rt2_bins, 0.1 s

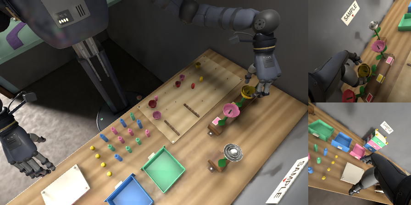R 430 -310 214, 0 0 -100, 100 0 0, 96, tips 15 -12 123, 21 106 124, 4 106 125, -13 107 122, -28 104 102. L 631 434 206, 0 0 -100, -93 37 0, 48, tips 15 -15 124, 24 -78 125, 7 -79 125, -10 -41 64, -22 -40 58. Base. Camera 772 -32 742, -48 21 -85, 54 84 -10

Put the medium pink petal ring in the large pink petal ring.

0 128 128 128 128 128 128 0 128 128 128 128 128 128 128 128 128 128 128 128 128 128 128 115 125 132 128 128 128 126 128 128 128 128 128 128 128 128 128 128 128 129 128 128 128 128 128 128
